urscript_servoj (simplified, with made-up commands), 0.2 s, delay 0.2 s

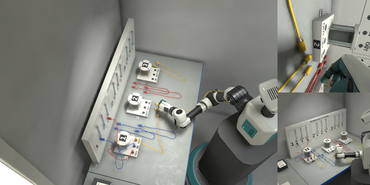R joints -12 29 109 -35 -93 22, 281 -523 67, -48 -67 -57, 81 -58 0, 12, tips 15 27 125, 15 66 125, 6 44 74, -10 40 66, -21 39 60. Torso joints 312. Base. Camera 909 229 1762, -26 -47 -85, -86 50 -1
servoj([-0.2046, 0.5124, 1.9075, -0.6073, -1.6219, 0.3895])
rq_move(222)
set_thumb([0.015, 0.027, 0.125])
set_index([0.015, 0.066, 0.125])
set_middle([0.006, 0.044, 0.074])
set_ring([-0.010, 0.040, 0.066])
set_little([-0.021, 0.039, 0.060])
set_torso([0.312])
set_base([0.000, 0.000, 0.0000])

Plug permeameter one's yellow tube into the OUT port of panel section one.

servoj([-0.2052, 0.5116, 1.9098, -0.6091, -1.6231, 0.3889])
rq_move(223)
set_ring([-0.010, 0.040, 0.065])
set_little([-0.021, 0.039, 0.059])
set_base([0.015, 0.012, 0.1164])
